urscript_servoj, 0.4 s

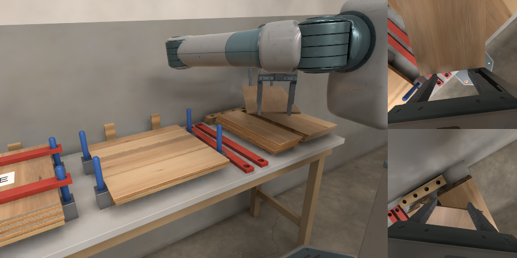R joints 88 28 -88 82 -95 91 -91, 699 -168 188, 3 -2 -100, -57 -82 0, 96. L joints 84 24 -86 139 -90 96 80, 357 68 186, -4 3 -100, -57 -82 0, 97. Torso joints 682. Base. Camera -337 770 524, 82 -43 -39, -47 -88 -2
servoj([1.5339, 0.4883, -1.5273, 1.4359, -1.6504, 1.5956, -1.5897]) # right
rq_move(64) # right
servoj([1.4631, 0.4148, -1.4976, 2.4209, -1.5682, 1.6743, 1.3987]) # left
rq_move(62) # left
set_torso([0.682])
set_base([0.000, 0.000, 0.0000])

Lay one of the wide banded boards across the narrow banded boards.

servoj([1.5303, 0.4748, -1.5195, 1.4339, -1.6151, 1.6061, -1.5875]) # right
rq_move(65) # right
servoj([1.4660, 0.4259, -1.4891, 2.4260, -1.6057, 1.6662, 1.3996]) # left
rq_move(63) # left
set_base([0.013, 0.059, 0.1175])
